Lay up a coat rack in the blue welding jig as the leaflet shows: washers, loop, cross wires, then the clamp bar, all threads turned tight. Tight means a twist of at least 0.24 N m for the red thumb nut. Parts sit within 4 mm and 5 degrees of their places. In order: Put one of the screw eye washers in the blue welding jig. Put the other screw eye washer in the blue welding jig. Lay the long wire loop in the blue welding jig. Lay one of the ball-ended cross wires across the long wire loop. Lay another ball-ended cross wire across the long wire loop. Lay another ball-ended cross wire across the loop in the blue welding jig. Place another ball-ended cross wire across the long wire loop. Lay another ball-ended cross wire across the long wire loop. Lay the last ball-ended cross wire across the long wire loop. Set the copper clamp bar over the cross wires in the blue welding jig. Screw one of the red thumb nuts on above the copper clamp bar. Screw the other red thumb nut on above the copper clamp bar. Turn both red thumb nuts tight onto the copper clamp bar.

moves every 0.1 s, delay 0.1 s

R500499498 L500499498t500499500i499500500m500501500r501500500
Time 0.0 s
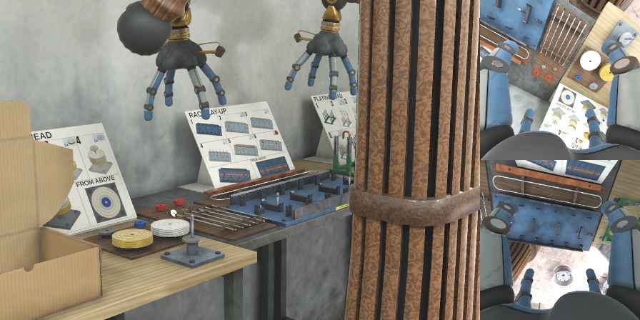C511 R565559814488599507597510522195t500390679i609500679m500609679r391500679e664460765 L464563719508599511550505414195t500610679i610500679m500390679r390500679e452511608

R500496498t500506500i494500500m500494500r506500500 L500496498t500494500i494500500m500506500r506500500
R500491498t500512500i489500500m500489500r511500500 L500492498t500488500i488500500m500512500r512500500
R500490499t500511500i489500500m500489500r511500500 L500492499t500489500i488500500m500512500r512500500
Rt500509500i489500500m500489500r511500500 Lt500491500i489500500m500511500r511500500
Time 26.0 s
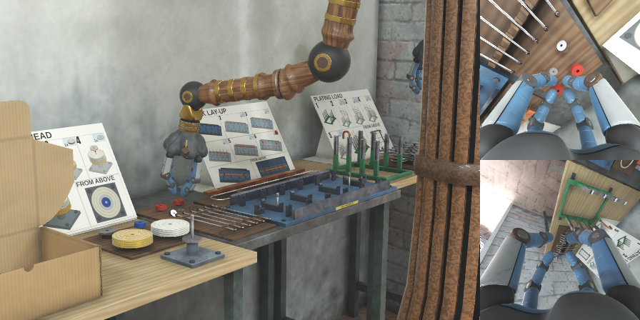C511 R661565860494595532471468590044t500468679i531500678m500531678r469500678e688535743 L455628758482598510433495426024t500522679i522500679m499478679r478501679e558532705

L501500499m500501500
L501502499499499498500r501500500
L501506499497499495500
L502512499495500492500
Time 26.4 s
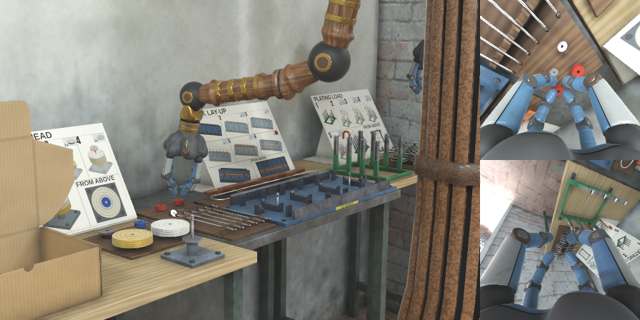C511 R661564860494595532471468590044t500468679i531500678m500531678r469500678e688535743 L455628757483598509433496426022t500521679i521500679m500479679r479500679e557532706

L502516499495500490500
L502515498495500491500
L502512498496500493500
L502509499498500496500
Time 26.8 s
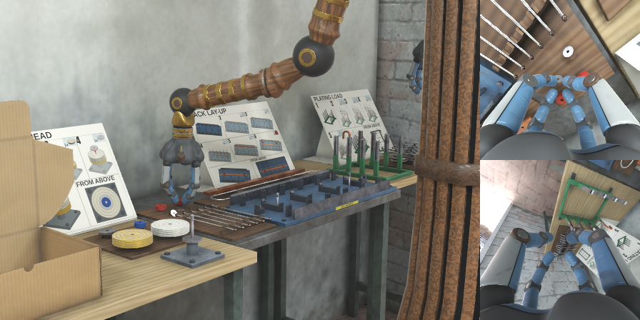C511 R661565860494595532471468590044t500468679i531500678m500531678r469500678e688535743 L456635757496600502433499426022t500521679i521500679m500479679r479500679e547529712

L502508499
L501507499
L501506500
hold
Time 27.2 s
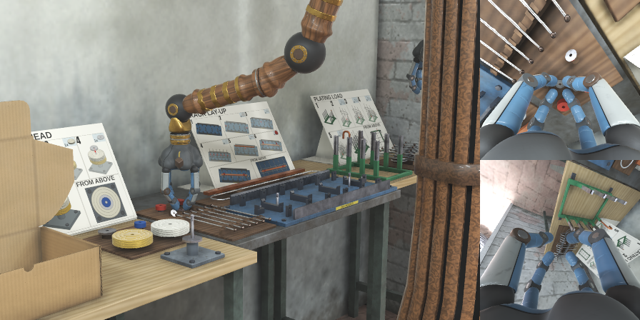C511 R661564860494595532471468590044t500468679i531500678m500531678r469500678e688535743 L456639756500600500433500426022t500521679i521500679m500479679r479500679e543527715

hold
Lt500499500i499500500m500501500r501500500
Lt500495500i495500500m500505500r505500500
L501500499
Lt500495500i495500500m500505500r505500500
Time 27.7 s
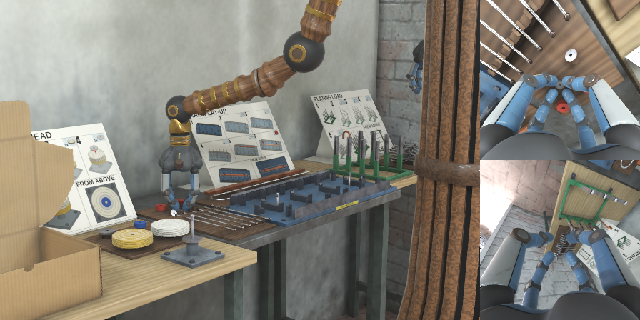C511 R661565860494595532471468590044t500468679i531500678m500531678r469500678e688535743 L456640757500600500433500426019t500519679i520500679m500480679r480500679e542527715

Lt500495500i494500500m500506500r506500500
Lt500495500i495500500m500505500r505500500
Lt500495500i494500500m500506500r506500500
Lt500495500i494500500m500506500r506500500
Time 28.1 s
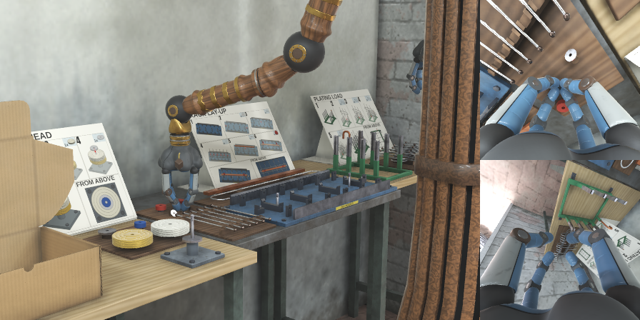C511 R661565860494595532471468590044t500468679i531500678m500531678r469500678e688535743 L456640757500600500433500426006t500513679i513500679m500487679r487500679e542527715

L502501499t500494499i493500499m500507499r507500499
Lt500496498i494500497m500506497r507500497
Lt500493497i491500495m500509495r509500495
Li491500495m500509495r510500495
Lt500493497
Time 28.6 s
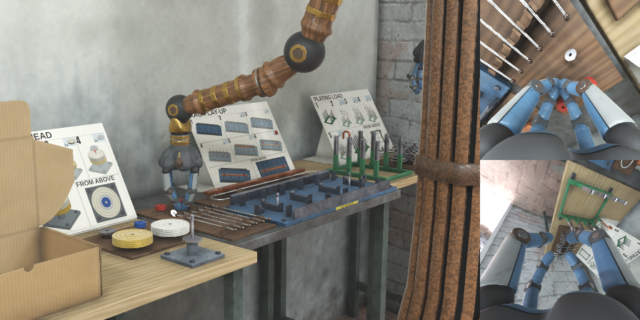C511 R661565860494595532471468590044t500468679i531500678m500531678r469500678e688535743 L456640757499600500433500426002t500511680i512500681m500489681r489500681e542527715

Lt500492496i489500495m500511495r511500495
Lt500481489i473500483m500527483r527500483
Lt500471479i459500468m500541468r541500468
L502498499t500468476i454500462m500545462r545500461
L502493499
L499483500
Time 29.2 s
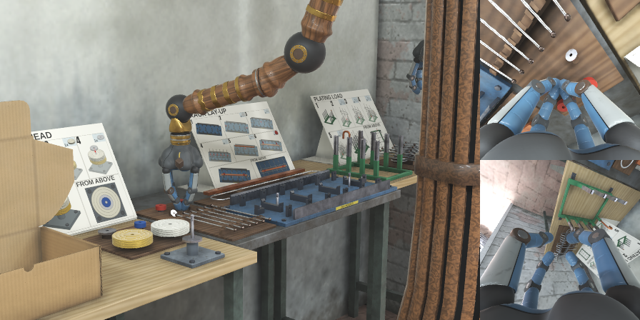C511 R661565860494595532471468590044t500468679i531500678m500531678r469500678e688535743 L456639756500600500433500426001t500509680i511500681m500489681r489500681e543527715

L498473501
L498473502
L499480502
L500489501
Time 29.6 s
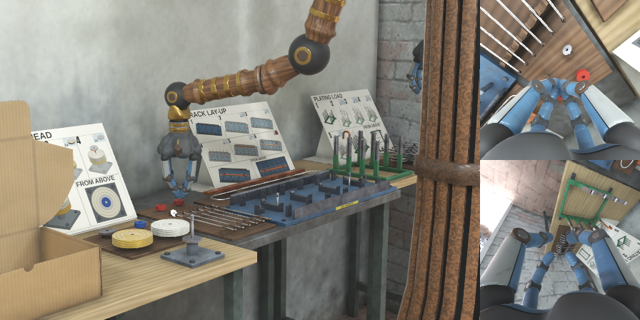C511 R661564860494595532471468590044t500468679i531500678m500531678r469500678e688535743 L455629757499600500433500426001t500509680i511500681m500489681r489500681e545528713

hold
hold
hold
L502492500
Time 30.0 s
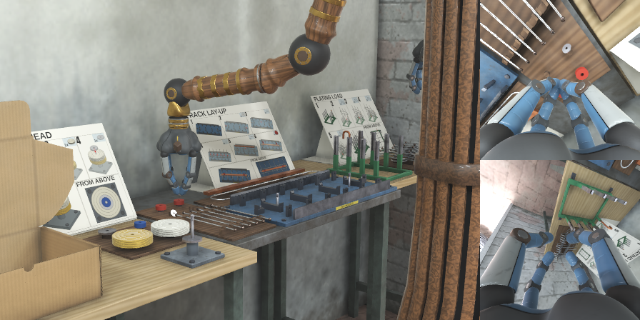C511 R661565860494595532471468590044t500468679i531500678m500531678r469500678e688535743 L455628758500600500433500426001t500509680i511500681m500489681r489500681e546528713

L505486502501500500500
L517484508503498501500
L530485516505495503500
L541488521506494504500
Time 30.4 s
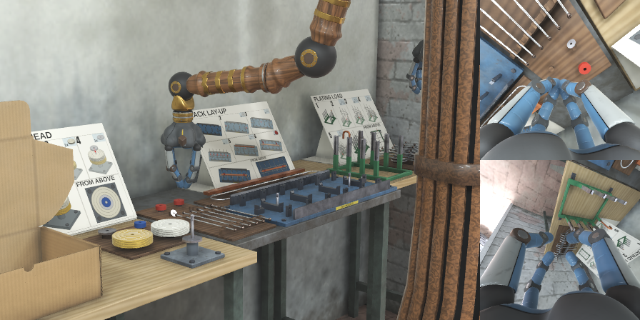C511 R661564860494595532471468590044t500468679i531500678m500531678r469500678e688535743 L460622760498600503435501424001t500509680i511500681m500489681r489500681e550530711

L546491524507494505500
L548494526508493505500
L548495526509493504500
L548495527509493503500
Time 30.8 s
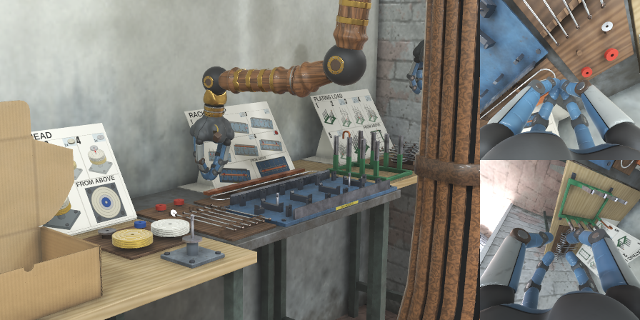C511 R661565860494595532471468590044t500468679i531500678m500531678r469500678e688535743 L479619771490599513442505418001t500509680i512500681m500489681r489500681e567534701

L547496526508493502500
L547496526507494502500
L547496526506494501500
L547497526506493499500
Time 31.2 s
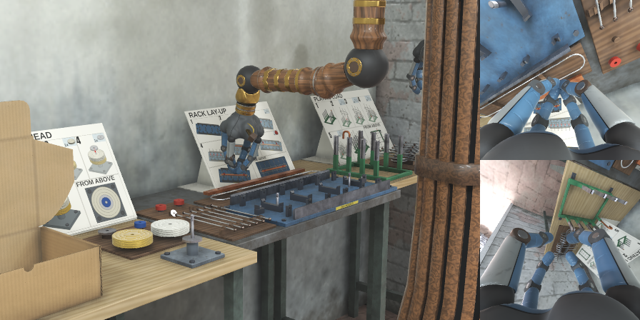C511 R661565860494595532471468590044t500468679i531500678m500531678r469500678e688535743 L499617782484596522451511414001t500509680i512500681m500489681r489500681e579535691

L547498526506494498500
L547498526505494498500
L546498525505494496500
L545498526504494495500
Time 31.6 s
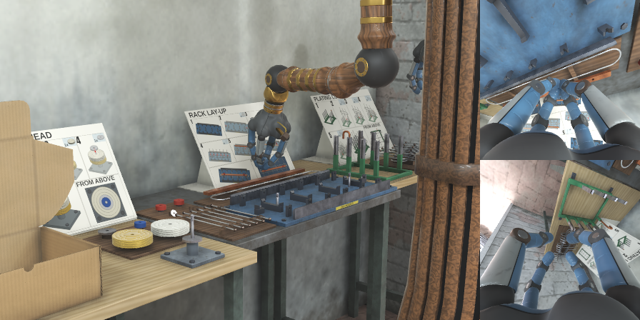C511 R661565860494595532471468590044t500468679i531500678m500531678r469500678e688535743 L520616794484595527460519410001t500509680i512500681m500489681r489500681e584535687

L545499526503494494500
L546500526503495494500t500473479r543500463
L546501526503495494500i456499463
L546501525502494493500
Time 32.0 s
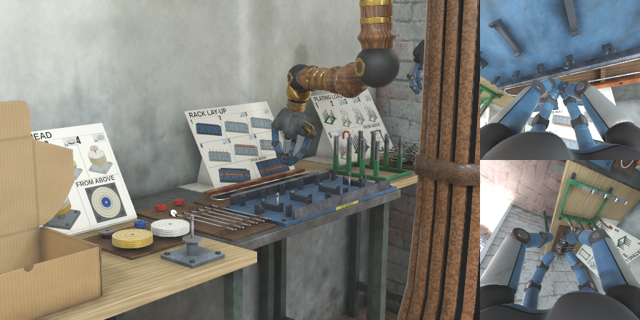C511 R661565860494595532471468590044t500468679i531500678m500531678r469500678e688535743 L541616806489595530470526408000t500506678i510500680m500491680r490500680e585535687

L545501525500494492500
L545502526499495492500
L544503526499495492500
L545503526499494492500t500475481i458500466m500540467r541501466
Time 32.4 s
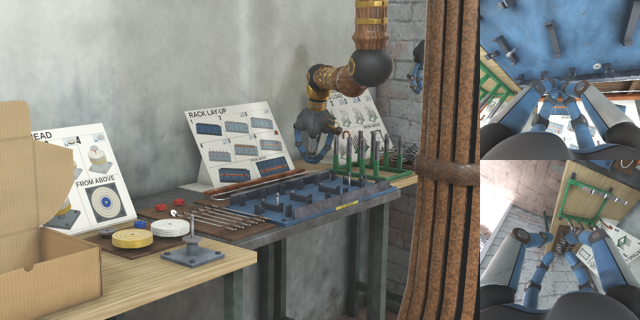C511 R661565860494595532471468590044t500468679i531500678m500531678r469500678e688535743 L561617817497596529482528406000t500506678i511500681m500491680r490499680e582535694

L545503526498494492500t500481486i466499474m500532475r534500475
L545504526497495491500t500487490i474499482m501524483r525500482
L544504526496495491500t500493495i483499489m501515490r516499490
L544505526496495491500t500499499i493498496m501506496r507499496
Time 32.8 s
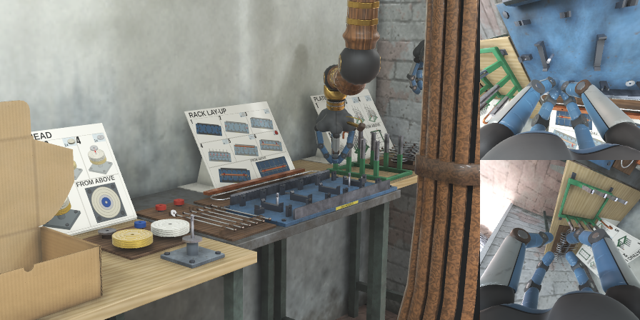C511 R661565860494595532471468590044t500468679i531500678m500531678r469500678e688535743 L582619828505597525494525403000t500507677i511500681m501491680r489499680e577534706

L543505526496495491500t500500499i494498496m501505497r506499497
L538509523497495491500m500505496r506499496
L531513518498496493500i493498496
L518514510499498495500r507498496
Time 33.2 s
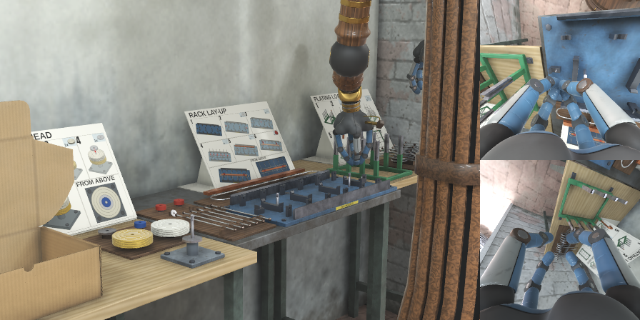C511 R661565861494595532471468590044t500468679i531500678m500531678r469500678e688535743 L600623839515597519504519402000t500508677i513500681m501489679r488499681e573531723

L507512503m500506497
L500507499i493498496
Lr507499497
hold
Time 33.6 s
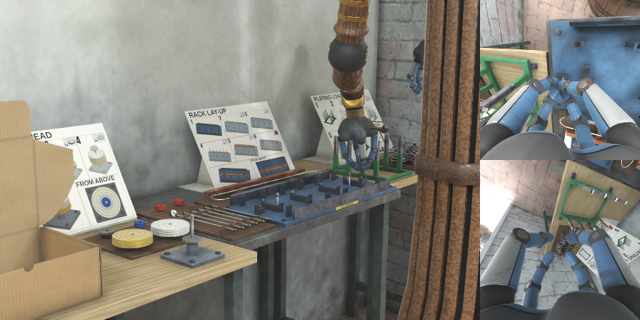C511 R661565860494595532471468590044t500468679i531500678m500531678r469500678e688535743 L604628841517597519506518402000t500508677i513500681m501489679r487498680e573529729

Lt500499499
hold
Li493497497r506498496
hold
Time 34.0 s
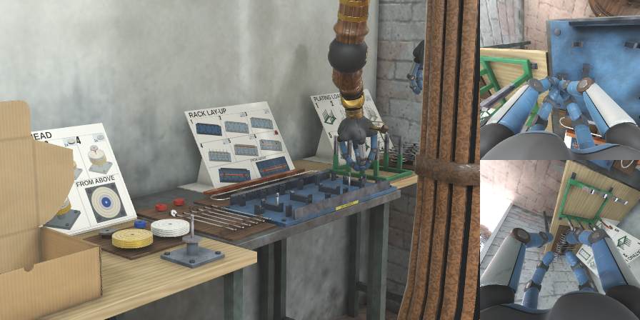C511 R661565860494595532471468590044t500468679i531500678m500531678r469500678e688535743 L603628841518597519506518402000t500508677i513500680m501489679r487499681e573529729

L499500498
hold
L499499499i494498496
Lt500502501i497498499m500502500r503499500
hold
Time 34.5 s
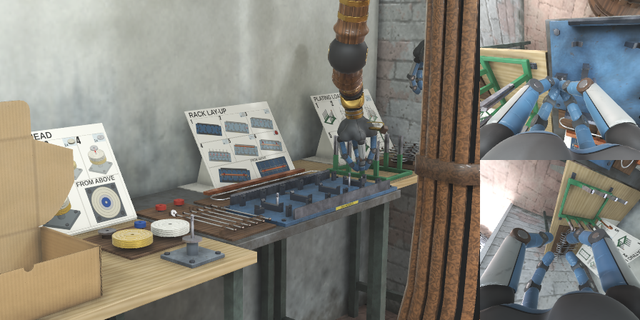C511 R661565860494595532471468590044t500468679i531500678m500531678r469500678e688535743 L603628841518597519506518402000t500508677i513499681m501489679r487498680e573529729

L499496498t500511501i508498499m500492499r492499499
L498490497t500515500i511498498m500488498r489499498
L491485493502499502500t500512500i511498499m500489499r489499499
L479482487505499505500i506500500r493500500
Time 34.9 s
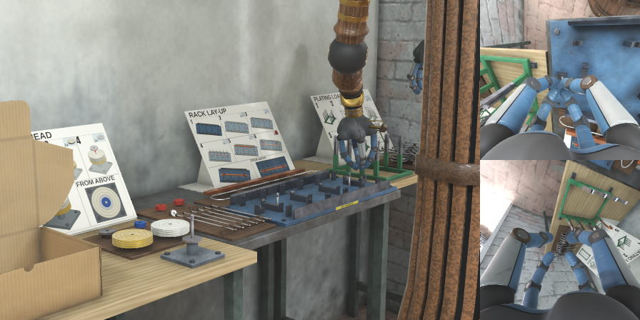C511 R661565861494595532471468590044t500468679i531500678m500531678r469500678e688535743 L603626840518597519506518402013t500517678i518498679m501484678r483498679e573529728

L468484479507499507500t500500501m500498501r498501501
L460489474508498509500i499501500r501501500
L456493472508498509500i499501500
L454495472507498508500i498501500m499501500
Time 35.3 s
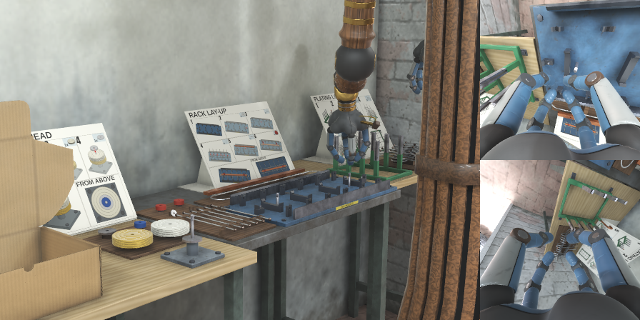C511 R661565860494595532471468590044t500468679i531500678m500531678r469500678e688535743 L590620833508596528505528404025t500522678i524498679m501477679r476498680e576534711

L454497473504498507500t500499500r501501499
L454499473501499506500i499501499
L454501474499499505500r501501500
L454502474496499504500i499501500m500501500
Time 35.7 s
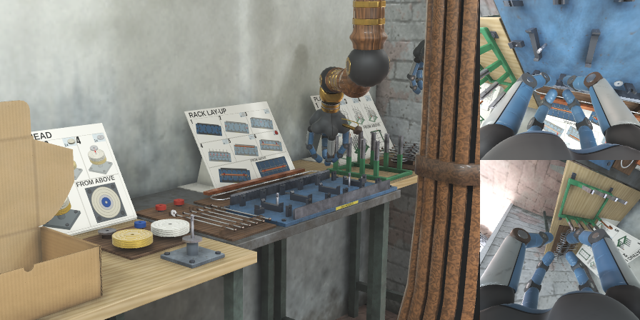C511 R661565860494595532471468590044t500468679i531500678m500531678r469500678e688535743 L569618823499594535504535406024t500521678i522499679m500478679r478499679e581535696

L453503473494499503500i499501500r501501500
L453504474492499502500
L457507476491499501500
L462511479491500501500
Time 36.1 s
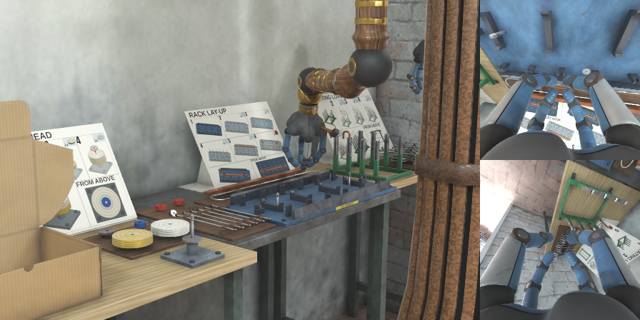C511 R661565860494595532471468590044t500468679i531500678m500531678r469500678e688535743 L548620811495596527504527404023t500521678i521500679m500479679r478500679e581535693

L473514484493500501500
L487514492
L497510497
L500504498
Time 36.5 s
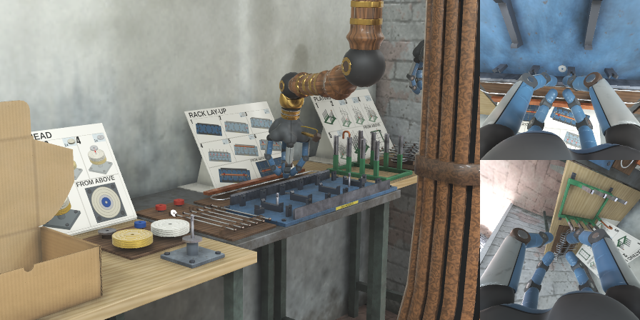C511 R661565860494595532471468590044t500468679i531500678m500531678r469500678e688535743 L536625805494598518504519402023t500521678i521500679m500479679r479500679e578535697

hold
hold
hold
L501502500498500499500t500496500i495500500m500505500r505500500
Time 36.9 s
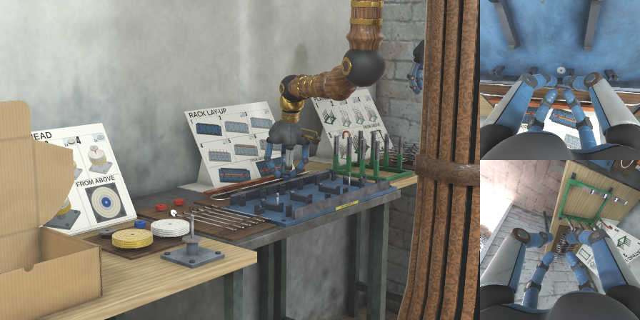C511 R661565860494595532471468590044t500468679i531500678m500531678r469500678e688535743 L536627805494598518504518402023t500521678i521500679m500479679r479500679e578535697

L501506501495500498500
L502510502492500497500t500496501i495500500m500506500r506500500
L503513503490500497500t500496500i494500499m500506499r506500499
L503513503491500497500t500495500i495500500m500506500r506500500
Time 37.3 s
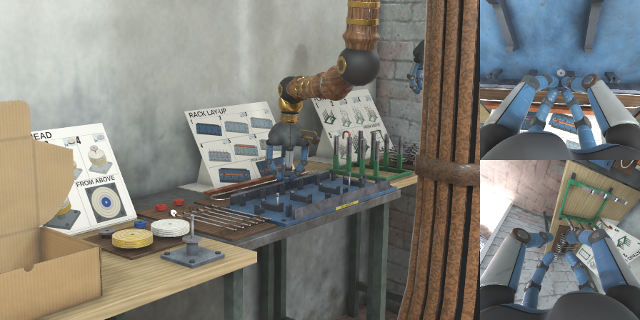C511 R661565860494595532471468590044t500468679i531500678m500531678r469500678e688535743 L537629805496599511504511401014t500517679i517500679m500483679r483500679e575535702

L503512501493500497500t500496501i495500500m500506500r506500500
L501510500496500498500t500496501i495500500m500506500r505500500
L500509499498500499500t500495500i494500499m500507499r507500499
L500508498t500494499i493500499
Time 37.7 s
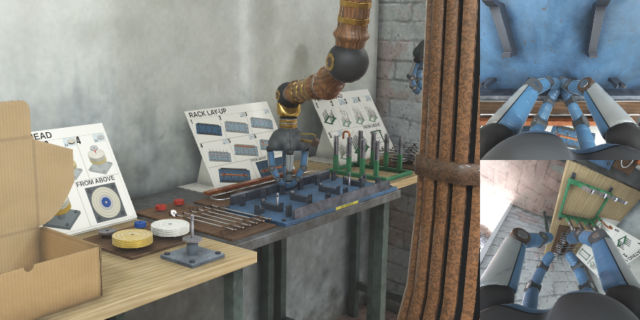C511 R661565861494595532471468590044t500468679i531500678m500531678r469500678e688535743 L538635806500600500504500400004t500512680i513500680m500488680r488500680e570533711

L501508498t500491495i486500493m500515492r515500492
L503506499t500486492i480500488m500521487r521500487
L505504500t500478486i469500478m500532478r531500478
L508503501t500469478i458500465m500543464r543500465
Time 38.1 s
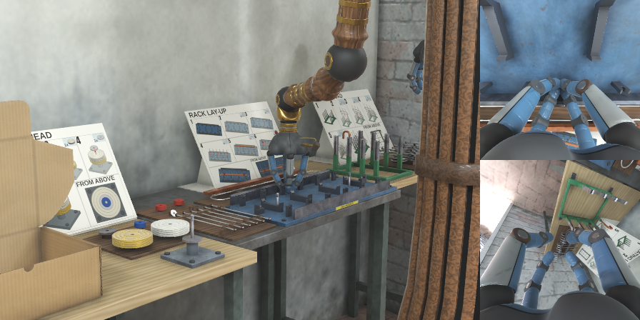C511 R661565860494595532471468590044t500468679i531500678m500531678r469500678e688534743 L539638806500600500505500400001t500510680i511500681m500490681r490500681e569533712

L510502501t500468477i456500463m500545462r545500463
L511502499t500469477
L511502497
L510502495t500471478i458500465m500543464r543500464
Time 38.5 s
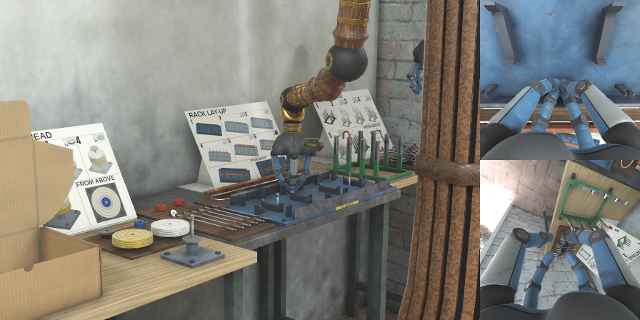C511 R661565860494595532471468590044t500468679i531500678m500531678r469500678e688535743 L542638807499600500505500400000t500508679i510500680m500491680r491500680e570533712

L510502494t500470478i457500464m500544463r544500464
L509502493t500475482i463501471m500539471r537500471
L507502493t500481487i471501479m501531479r529500479
Lt500487492i480502487m501522487r521500487
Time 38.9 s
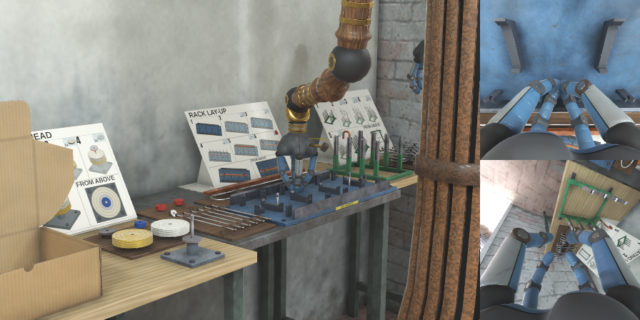C511 R661565860494595532471468590044t500468679i531500678m500531678r469500678e688535743 L546638805499600500505500400000t500508679i510500680m500491680r491499680e571534710

L503502497t500494496i489502493m502513493r512501493
Lt500497497i494502496m502507496r506500496
Lt500497497i494502496
L501501497i494502496m502507496r506500496
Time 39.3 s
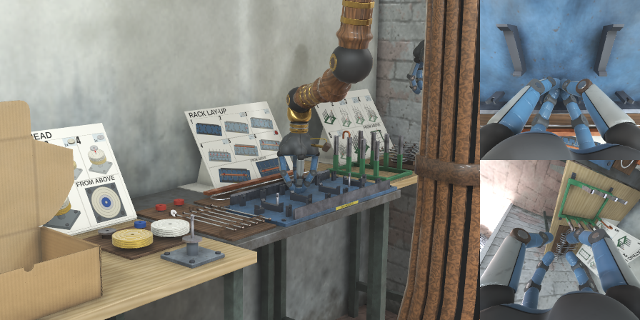C511 R661565860494595532471468590044t500468679i531500678m500531678r469500678e688535743 L546638804499600500504500400001t500511680i512501680m501490681r490500680e572534709

L501495497t500500498i498502497m502502497r501500498
L500489498500502500500t500507499i506502498m502493498r493500499
L499487499501507501500t500511499i511501499m502487499r488499499
L498489499503512502500t500510500m501487500r488500500
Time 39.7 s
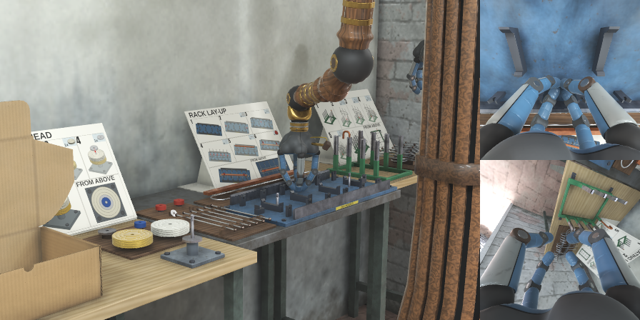C511 R661565860494595532471468590044t500468679i531500678m500531678r469500678e688535743 L547636804499600500503500400005t500514678i514502679m502489679r488500679e573534708

L497491499504515502500m500491501r492500501
L496492499504517503500t500501500i502499500m499497500
L496492499504518503500t500499500i500499500r501500500
L496493499504518503500i499499500m498501500r501500500
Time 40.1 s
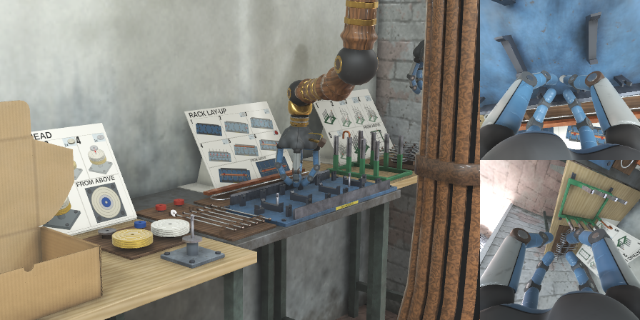C511 R661565860494595532471468590044t500468679i531500678m500531678r469500678e688535743 L545632804497600505481505402026t500523678i523503679m503477679r477500679e575534703

L496493499504518504500i499499500
L496492499504518504500r501500500
L497493498503517503500i499499500
L497494499503514502500t500499501
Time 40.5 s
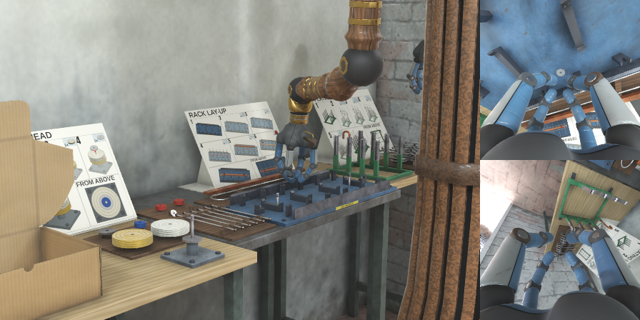C511 R661565860494595532471468590044t500468679i531500678m500531678r469500678e688535743 L543629804494599512455509411024t500522678i522501679m501478679r478500679e577535699

L498495499503510502500m499501500r501500500
L499497499502507502500i499499500
L500498499501504501500
L500499499
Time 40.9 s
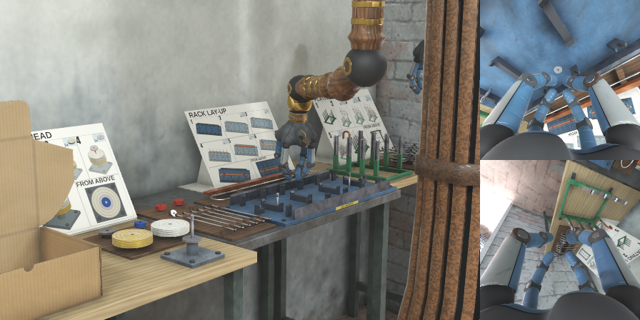C511 R661565860494595532471468590044t500468679i531500678m500531678r469500678e688535743 L542627804494598517440510421023t500521679i521501679m500479679r479500679e579535696

hold
hold
L500502499498499499500
L501506499496498498500
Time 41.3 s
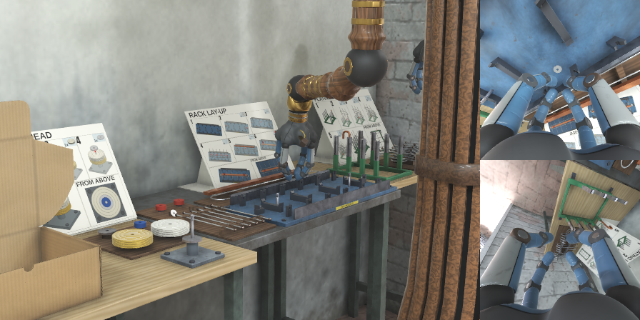C511 R661565860494595532471468590044t500468679i531500678m500531678r469500678e688535743 L542627804494598517439510421022t500521679i521500679m500479679r479500679e579535696

L502511499493496497500
L502515498490495496500
L501515498491496496500
L501513498493497497500
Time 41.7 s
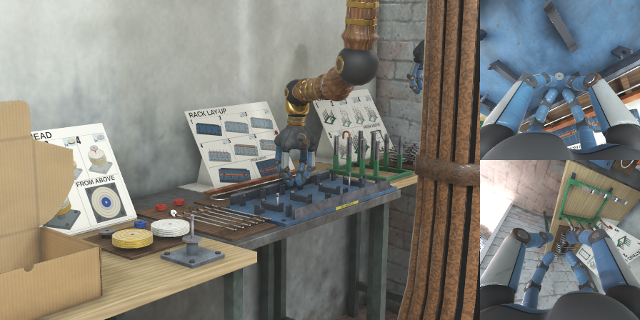C511 R661565860494595532471468590044t500468679i531500678m500531678r469500678e688535743 L543633804498600505444503417022t500521679i521500679m500479679r479500679e575535703

L501511498496498498500
L500510498
L500508498
L500506499
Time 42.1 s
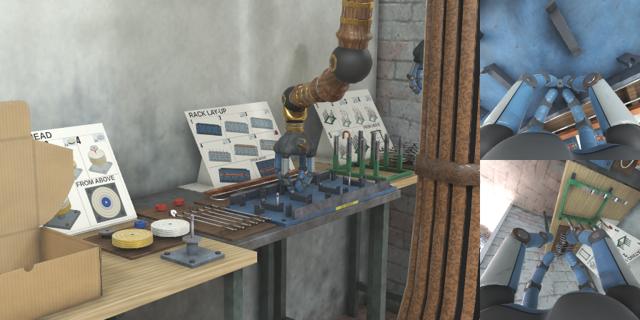C511 R661565860494595532471468590044t500468679i531500678m500531678r469500678e688535743 L543638803500600500446500416022t500521679i521500679m500479679r479500679e572534708

L500504499
hold
Lr498500501
Lr497500501
Lt500497500i498500500m499503500r501500501
Lt500495500i495500500m499505500r504500501
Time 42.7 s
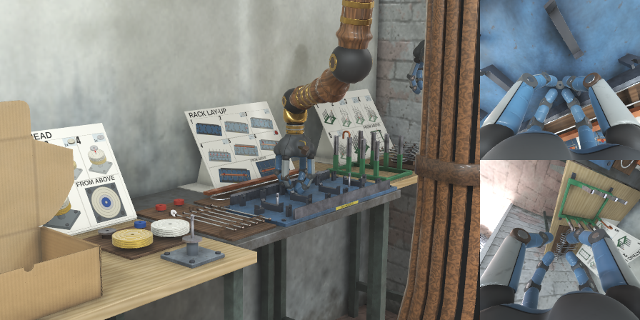C511 R661565860494595532471468590044t500468679i531500678m500531678r469500678e688535743 L544639803500600500446500416021t500521679i521500679m501480679r481500678e572534709

Lt500495500
Lt500495500i495500500m500505500r505500500
Lt500495500i495500500m500505500r506500500
Lt500495500i495500500m500505500r505500500
